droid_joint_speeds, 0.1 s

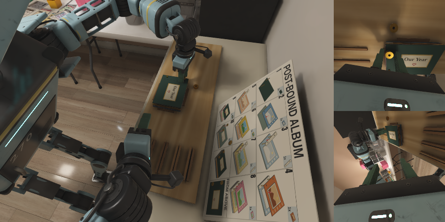R joints 135 35 -101 105 -26 34 32, 471 41 1020, -13 90 -41, -1 -41 -91, 60. L joints 136 63 -106 99 -84 86 -161, 515 391 877, -1 1 -100, -25 -97 0, 29. Torso joints 338. Camera 589 -180 1436, -15 56 -81, 98 21 -4

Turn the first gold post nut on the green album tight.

[0.00, -0.01, 0.00, -0.01, 0.00, 0.00, 0.00, 0.45, -0.02, -0.01, 0.00, -0.05, 0.03, 0.00, -0.07, 0.68, 0.000]
